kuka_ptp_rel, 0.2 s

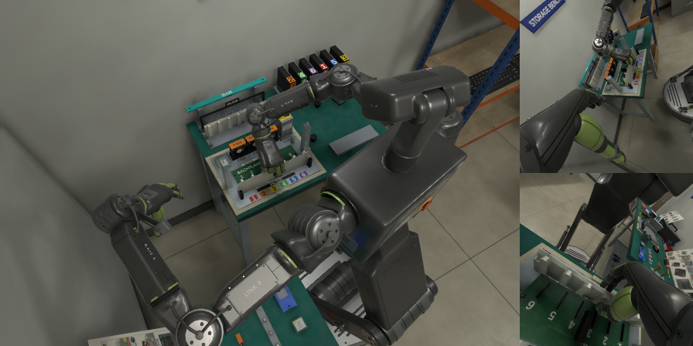R joints 80 1 -105 65 -57 84 69, 385 45 43, 0 -1 -100, -98 20 -1, 27, tips 15 26 124, 24 68 126, 6 67 125, -10 40 62, -22 39 58. L joints 134 97 -115 99 -61 89 127, 346 447 271, -1 -1 -100, -49 87 -1, 96, tips 15 12 123, 21 -106 124, 4 -106 125, -13 -107 122, -28 -104 102. Torso joints 465. Base. Camera -139 502 1136, 42 -31 -85, -63 -78 -2

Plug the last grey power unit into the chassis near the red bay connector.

R: PTP_REL {A1 1.81, A2 0.71, A3 0.89, A4 1.87, A5 0.89, A6 0.84, A7 1.46}
R: GRIP(26.9)
R: SET_ring({ring_x 0.0, ring_y 0.0, ring_z 1.0})
